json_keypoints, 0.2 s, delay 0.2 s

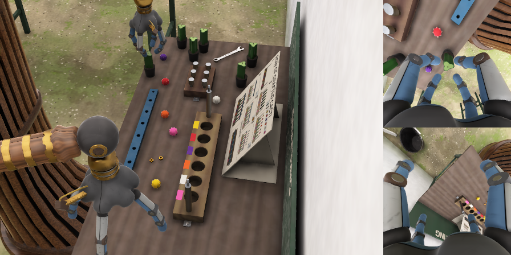R 558 -594 380, 0 0 -100, 0 100 0, 195, tips 0 -110 179, 109 0 179, 0 109 179, -109 0 179. L 378 405 147, 0 0 -100, -20 -98 0, 53, tips 0 37 179, 36 0 179, 0 -36 179, -36 0 179. Base. Camera 858 -1196 1328, -13 69 -71, 99 17 -2
{"right": {"points": [558.0, -593.8, 500.1, 557.8, -701.3, 379.9, 557.8, -485.9, 380.2], "thumb": [0.0, -109.6, 178.9], "index": [109.4, 0.0, 179.0], "middle": [0.0, 109.4, 179.0], "ring": [-109.4, 0.0, 179.0]}, "left": {"points": [377.5, 405.0, 266.9, 370.3, 369.0, 147.0, 385.0, 440.9, 146.9], "thumb": [0.0, 36.8, 178.9], "index": [36.2, 0.0, 178.7], "middle": [0.0, -36.2, 178.8], "ring": [-36.2, 0.0, 178.8]}, "base": [0.0, 0.0, 0.000]}

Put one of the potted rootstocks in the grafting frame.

{"right": {"points": [557.2, -594.1, 500.2, 557.1, -701.7, 380.1, 557.2, -486.3, 380.4]}, "left": {"points": [373.0, 409.3, 235.5, 365.8, 373.1, 115.5, 380.5, 445.3, 115.4], "index": [36.6, 0.0, 178.9], "middle": [0.0, -36.6, 178.9], "ring": [-36.5, 0.0, 178.9]}}
